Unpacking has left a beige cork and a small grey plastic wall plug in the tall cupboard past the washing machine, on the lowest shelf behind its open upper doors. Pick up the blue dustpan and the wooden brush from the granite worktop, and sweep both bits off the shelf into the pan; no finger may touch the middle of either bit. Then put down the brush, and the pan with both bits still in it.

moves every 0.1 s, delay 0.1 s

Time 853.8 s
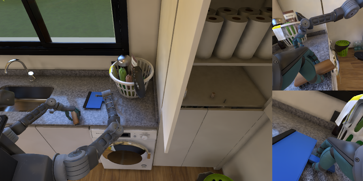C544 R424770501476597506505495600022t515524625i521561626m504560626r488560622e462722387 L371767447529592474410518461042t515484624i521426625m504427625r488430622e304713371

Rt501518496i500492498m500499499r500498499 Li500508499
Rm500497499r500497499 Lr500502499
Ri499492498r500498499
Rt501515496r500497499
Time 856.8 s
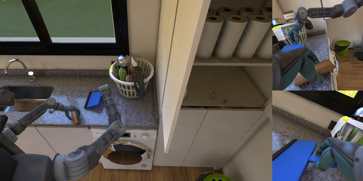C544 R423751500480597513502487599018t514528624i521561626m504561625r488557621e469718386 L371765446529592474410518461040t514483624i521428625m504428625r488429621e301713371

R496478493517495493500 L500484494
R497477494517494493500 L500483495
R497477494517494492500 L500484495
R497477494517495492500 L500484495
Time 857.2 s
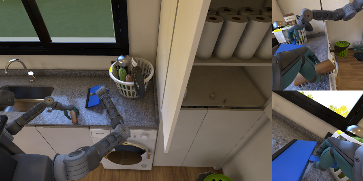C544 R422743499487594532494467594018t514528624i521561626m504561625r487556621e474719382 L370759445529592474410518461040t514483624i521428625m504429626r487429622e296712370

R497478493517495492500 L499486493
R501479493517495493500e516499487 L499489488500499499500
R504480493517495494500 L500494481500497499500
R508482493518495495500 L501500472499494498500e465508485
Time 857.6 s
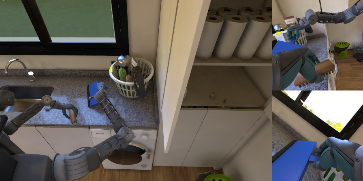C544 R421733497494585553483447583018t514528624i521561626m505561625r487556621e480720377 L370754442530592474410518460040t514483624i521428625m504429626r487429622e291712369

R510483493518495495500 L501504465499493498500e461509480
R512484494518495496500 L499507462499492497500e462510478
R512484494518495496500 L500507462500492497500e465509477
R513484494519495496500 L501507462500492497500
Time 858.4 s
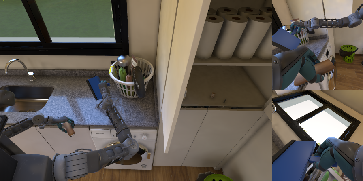C544 R429719492492549587464417544018t513528624i522560626m505562625r487557621e486729362 L371757414541590482422524442040t514483624i521428625m504429626r487429622e264718352

R500498470518498494500 L493509485501491495500
R496503461518498494500t507532488r501498499 L491509493502490493500
R494505456518499493500 L490510498502490493500
R492506454518499493500 L489510501503490493500
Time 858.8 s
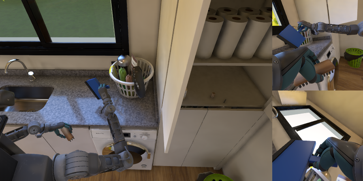C544 R430716481492527596456413520018t513528624i522560626m505562625r487557621e475747349 L369761407549587489432530433040t514483624i521428625m504429626r487429622e257721343

R492505454519500493500 L489510502503490493500e491508481
R492505454519499494500 L489511501503489492500e492510479
R491505454518499494500e457516461 L489511500503489492500t503467490i499518495
R491504455518499493500e476507464 L490511500503489492500
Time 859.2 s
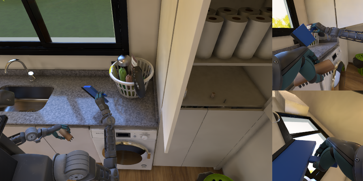C544 R428717460493499600446416495018t514528624i522560626m505561625r488557621e451762326 L365765408559581502448540425040t514483624i521428625m504429626r487429622e253726333

R492503455519499493500t507532487e491502466 L491509501503490493500
R492503455519499494500e502498468 L490510502503490493500
R491503455519499494500e510495470 L489510502503489493500
R489505456518499493500e515492472 L490509500502489493500
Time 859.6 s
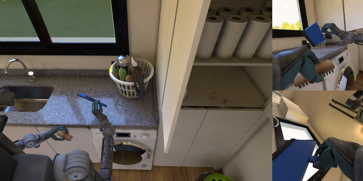C544 R425718443491478597439424477018t514528624i522560626m505561625r488557621e450762315 L361769408565575512461547421039t515482624i520427625m503429626r487429622e254732325

R488507456518500492500e519490473 L492507499502489494500
R486511456517502491500e516489473 L493504500502490496500
R483516456517503491500e513489473 L494502499502490498500
R481518455516504491500e506490474 L494499498502490499500
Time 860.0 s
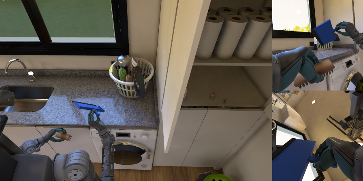C544 R421721425488456589431439461018t515528624i522560626m505561625r488557621e456758303 L358772409568569524477552418039t515482624i520427625m503429626r487430622e259744311

R480519455516505490500e507489475 L494499498501490499500
R480519455516505490500e503489476 L495499498501490499500
R481519456516505490500e506488479 L495499499501490499500
R481520457516505490500t507532488i498478491e507488481 L495499499501490500500
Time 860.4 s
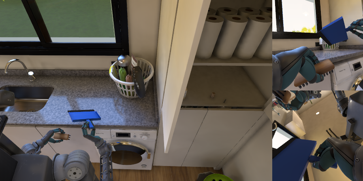C544 R413729404487437577420461455018t515528624i522560626m505561625r488557621e459752290 L355771408565567536491554416039t515482624i520427625m503429626r487430622e273754295

R481520456516506489500e503489481 L494499498501489500500
R482519456516506490500e505489482 L495498498501489499500
R482519456516505490500e508488484 L495499498501490499500
R483518458515505490500t504533487i493478490e505489485 L495499499501491499500
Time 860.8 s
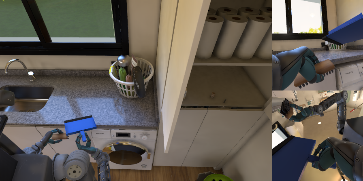C544 R407736387484426565413480456018t517527625i527559625m505561625r488557621e460749283 L353771407560566545502554416039t515482624i520427625m503429626r487430622e283758286

R484516462514505490500e497490484 L495499499501491500500
R488512471511503493500 L496500498500493500500
R492508481507502495500 L497500498500496500500
R496503492 L499500501501498500500
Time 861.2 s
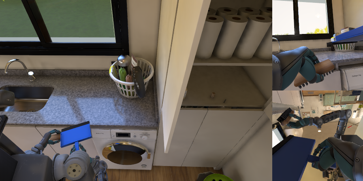C544 R401742371478417552409499460018t518527625i528559625m505561625r488557621e460744277 L351771407555566552512555417039t515482624i520427625m503429626r487430622e295760278

Ri492477489m500491497
R500499500501500500500
hold
Ri499478490m500493497 Lt501467490m501510496
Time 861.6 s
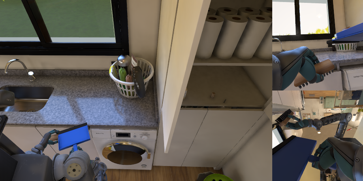C544 R400743369477416549408502461018t518527625i520560625m505559625r488557621e460744276 L350771407554565553514556418039t515482624i520427625m503429626r487430622e297761277

hold
Rt499533487i497477490m500495498r500499500
Ri490478489r501495498 B499496500
B497489501
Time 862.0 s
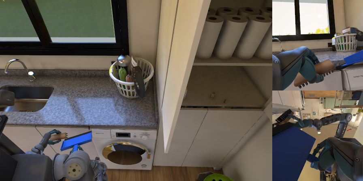C544 R400743369477416549408502461018t520525625i528557625m504559625r488559622e460744276 L351771407554565553514556418039t514482624i520428625m504429625r487430621e297761277

Ri494479490 B495479501
Rt501535487i499480492r500498499 B493470502
B490462502
Rt500534487i497479491 B488454503
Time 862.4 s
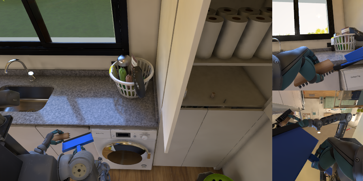C544 R406743369477416549408502460018t518525625i523558625m504558625r488557621e467744276 L357771407554565553514556418039t514482624i520428625m504429625r487430621e304761277

Ri494478490 B487447503
Ri492478489 B486442504
B484437504
Rt503536486i497481491r501495498 B483433504
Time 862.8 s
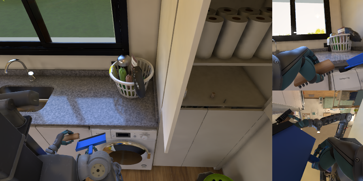C544 R427743369477416549409502460018t516525625i523557625m504559626r488560622e488744276 L378771406553565554515556418039t514482624i520428625m504429625r487430621e325761276

Ri500483493m500496498 L500500499 B482429504
Rt503535487i499481492 B481428504
Ri496480490m500495497r500496499 B481427504
Ri498479491m500494497 B481427504
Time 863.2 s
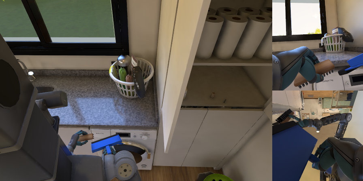C544 R455743368476416549409502459018t516526625i522559626m504559626r489559621e518744277 L405771405553565555515556419039t514482624i520428625m504429625r487430621e354760274

Ri500480491 B481428505
Ri504482493r499498499 B481431505
Rt501533487i502480492r499498499 B482435504
Ri498478490m501493497 B483439503
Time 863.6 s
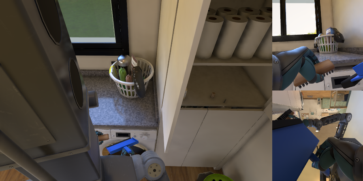C544 R485743368475416548410502457018t517527625i521560626m504560625r488557621e548744277 L434771404552565555517556419039t514482624i520428625m504429625r487430621e385760273

B484444503
Rt501532488i503480492 B486451503
R499500500 B488458503
B490466502
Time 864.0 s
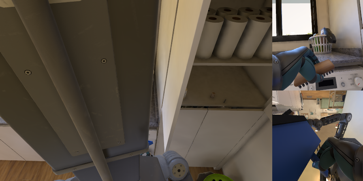C544 R508743368475416548410502457018t516527625i517560625m504560625r488555620e572744278 L458771403552565556517556419039t514482624i520428625m504429625r487430621e409761271

Ri500479491r501498499 B492474502
B495482501
Lm501509497 B498491501
B499495503
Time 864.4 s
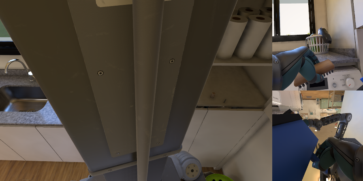C544 R520743367475416548410502456018t516527625i521560626m505561626r488557621e584744278 L469771403551565556518556419039t514482624i520428625m504429625r487430621e421761271

B498494511
B496487523
B493480535
B491472545
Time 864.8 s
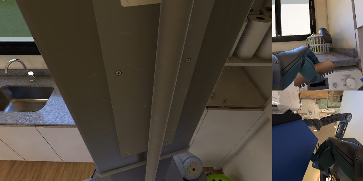C544 R520743368474416547412502453018t516527625i522560626m505561626r488557621e588744281 L468771402549565557520556419040t514482624i520428625m504429625r487429621e425760269

B488466554
B485462563
B481458571
B478455577
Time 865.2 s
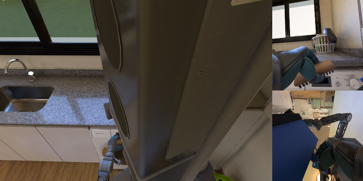C544 R523743370467416543419502441018t516527625i522560626m505561626r488557621e603744293 L467771396541565564531556423039t514482624i520428625m504429625r487429621e443760258

B474453581
B470453584
B466454585
B463456585
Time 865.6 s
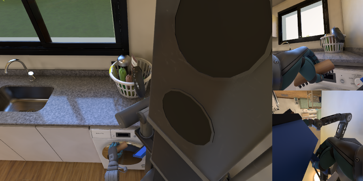C544 R528743370457416533437502423018t516527625i522560626m505561626r488557621e627744318 L467771381523565572550556434039t514482624i520428625m504429625r487429621e484760239

B462459583
Rt500532488i498479491r500496498 B462463580
B463468575
B465473569
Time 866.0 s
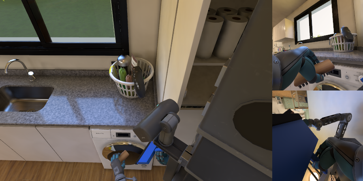C544 R534743366451416524454502411018t516527625i520560626m505561626r488557621e639744332 L472771364508565575562556445039t514482624i520428625m504429625r487429621e512760229

B468478562
Rt500532488i502480492 B472483553
B477488543
B482491532
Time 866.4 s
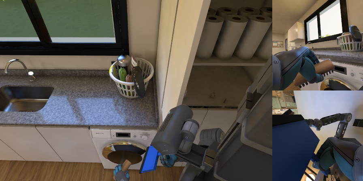C544 R538743360448416515470502405018t515527625i517560625m505560626r488556620e647744346 L477771347494565576571556457039t514482624i520428625m504429625r487429621e541760222

B488494520
B494498509
B498500499
B499499489
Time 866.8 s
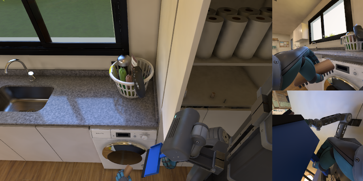C544 R540743357447416511477502403018t515527625i517560625m505560626r488556620e650744350 L480771340489565575574556462039t514482624i520428625m504429625r487429621e552760220

B496498480
B493497472
B490495465
B488494457
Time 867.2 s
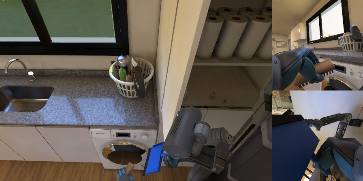C544 R544743359448416513472502404018t515527625i517560625m505560626r488556620e654744347 L483771345493565576572556459039t514482624i520428625m504429625r487429621e550761221

B486493449
B485492442
Rt499532488i503479491m500493497 B483490436
B482488430
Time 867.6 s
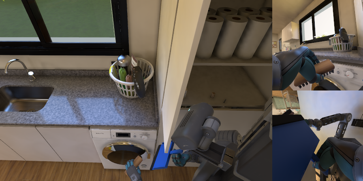C544 R559743363450416521459502409018t515527625i517560625m505560626r488556620e666744336 L497771358503565576566556449040t514482624i520428625m504429625r487429621e546761226

B481486424
B480484420
Rt503532488i497481492m500490496r500501501 B480481417
Rt507531489m500488495 B480479414
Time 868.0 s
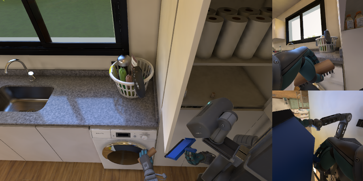C544 R583743368455416530441502419018t508528624i523558625m505563626r488553619e683744319 L521771375519565574554556437039t514482624i520428625m504429625r487429621e542761236

Rt509531489r500501501 B480478412
Li501519495m500509498r500504500 B481476410
B483474410
Rt509531489r500499500 B485474411
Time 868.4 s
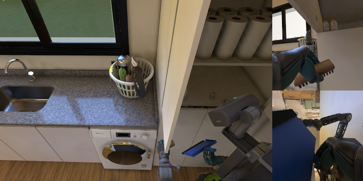C544 R614743368464416541423502436018t510528624i520559625m504563626r488555620e698744297 L555771391536565567537556425040t514482624i521428625m504428625r487429622e541761251

Li499518495r500506499 B487474412
B489474414
B491474417
Rt506532488m500491496r500499500 B493475421
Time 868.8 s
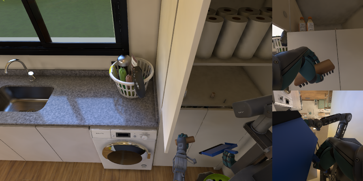C544 R644743365475416548410502457018t513527624i520559625m504561626r488554620e708744275 L593771401552565556517556419040t514482624i522428625m504428626r487429622e545761269

B495477425
B496479431
B498481437
B499483443
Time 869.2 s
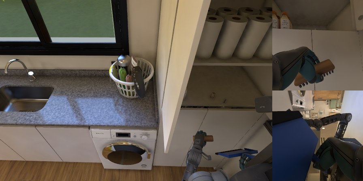C544 R668743358486416552403502477018t513527625i520559625m504561626r488553620e712744256 L626771404562565543499556417040t514482624i521428625m504428626r487429622e551761286

B500485450
B500488457
B500491465
B500493473
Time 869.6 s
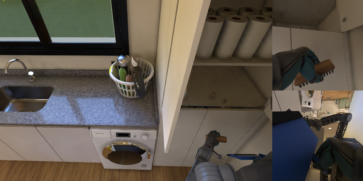C544 R684743352494416554400502491018t513527625i520559625m504561626r488553620e711744245 L649771404568565534487556418040t514482624i521428625m504428626r487429622e557761297

B501495482
B501497491
Lt503467490r501507498
hold
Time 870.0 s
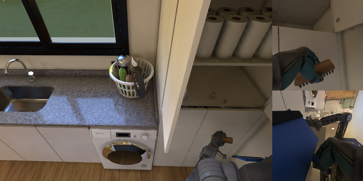C544 R689743349497416554400502497018t513527625i520559625m504561626r488553620e711744241 L657771403570565530483556419040t514482624i521428625m504428626r487429622e559761302

hold
hold
Lr500505499
R498499501 L501496501
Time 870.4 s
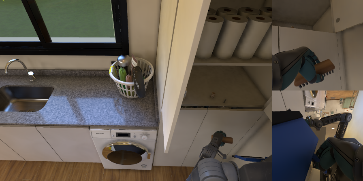C544 R689743349497416554400502497018t513527625i520559625m504561626r488553620e711744241 L657771403570565530483556419040t515483624i521428625m504429626r487430622e559760302

R495497502 L501492501
R491494505e506500501 L502484503499500501500
R488492507e512500502 L503478504499499502500
R484490509e508502504 L505469506499499502500
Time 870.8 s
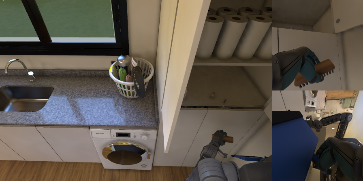C544 R687742350497416554400502497018t513527625i520559625m504561626r488553620e711744241 L657768403569566529482555419040t515483624i521428625m504429626r487430622e560761302

R480488511 L507463507499499503500e512504516
R476486513 L507457508498499503500e509504528
R473484515 L507453509498499503500e506503539
R473484515500499499500e497507509 L508451510498499503500e509502543
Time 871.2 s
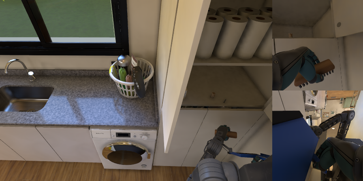C544 R679737354497416554400502497018t514527625i520559625m504561626r488553620e712745243 L660754406567569529482553417040t515483624i521428625m504429626r487430622e565762308

R473483515e507507511 L508451509498499504500e508498550
R475483515t507532488r500499500e508508513 L507451509498499504500e510495552
R478481516 L503452510498499504500e506490557
R481478518 L498453510498499504500e508487554
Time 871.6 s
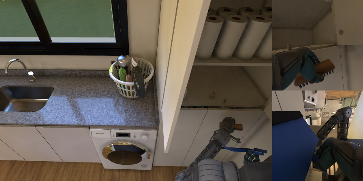C544 R669731360496416554400502497018t514527625i520559625m504561626r488553620e712748247 L663735410562573528481549415040t515483624i521428625m504429626r487430622e568762328

R486474519 L493456511498499505500
R492471521 L488457512497499505500e506480549
R497468522 L484458513497499505500e498474551
R499466525t503532488i500479491m500493497r500499500 L478460515497498506500e496472547
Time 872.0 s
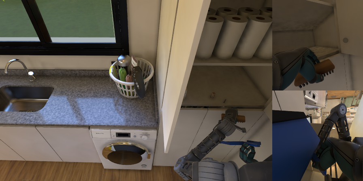C544 R662719368496416554400502497018t516527625i520560626m504560626r488552620e711754256 L659715414557578526479544413040t515483624i521428625m504429626r487430622e571753354

R500464526500499500500 L475463515497498506500
R499463526 L477468517497498505500
R496463526 L480473520497498505500
R491464526 L483479524497498505500
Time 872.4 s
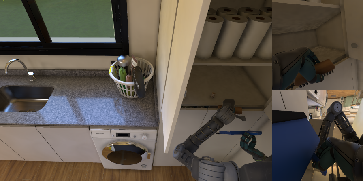C544 R662706377496416554400502496018t516527625i519560625m503560626r488551620e714758265 L651702420551583525478540411040t515483624i521428625m504429626r487430622e571745365

R486465526501500499500t502532488r500499500 L486484526498499505500
R481466526 L490491529498499505500
R478467527 L492496531498498504500
R478471527500499500500 L492499531498498503500
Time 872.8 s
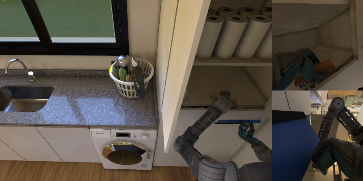C544 R657692388495416553400503496018t515527625i519560625m503560626r488551620e715762283 L644695430545587522477535409040t515483624i521428625m504429626r487430622e572737373

R479475527 L490499529499499503500
R483482527r500501500 L488498526499499502500
R486488526 L486497523499499502500r501506498
R491496525 L485497518
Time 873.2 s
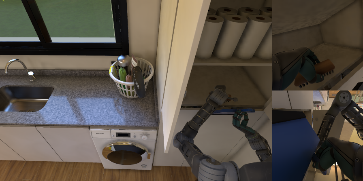C544 R648682400495416553400503495018t515527625i519560625m503560626r488551620e714762306 L640694443541589521478531408040t515483624i521428625m504429626r487430622e571732378

R495501522 L485496513
R498505518 L486496509
R500506514 L488496506
R501505510t502532488r500499500 L491497504
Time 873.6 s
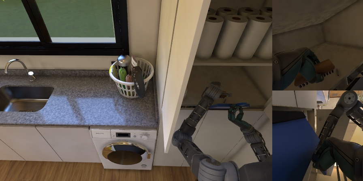C544 R646682407495416553400503495018t515527625i519560625m503560626r488551620e711762311 L634693447540590520478531407040t515483624i521428625m504429626r488430622e569730379

R501503507 L494498503
hold
hold
hold
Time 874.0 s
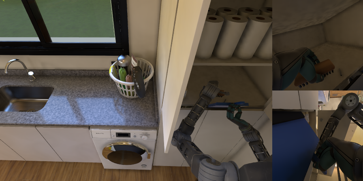C544 R646683411495416554400503495018t514527624i519560625m503561626r488550620e710761312 L632692449540589520478531407040t515483624i521428625m504429626r488430622e567730379

Ri501485494r500506500
Rr501506500
Rr501506500
Rt503530489i500483494m501491496r500507500
